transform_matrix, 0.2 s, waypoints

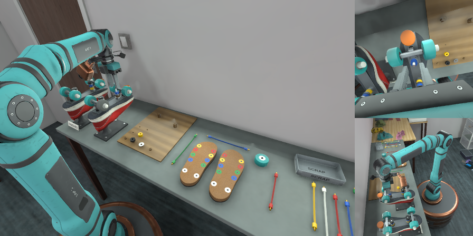R 567 172 1035, 0 -1 -100, -16 -99 1, 30. Camera -88 -463 1413, 74 33 -59, 37 -93 -5
matrix: 0.987 -0.162 -0.002 0.567 -0.162 -0.987 -0.006 0.172 -0.001 0.006 -1.000 1.035; gripper: 0.030

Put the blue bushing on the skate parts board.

matrix: 0.987 -0.162 -0.001 0.566 -0.162 -0.987 -0.002 0.172 0.000 0.002 -1.000 1.009
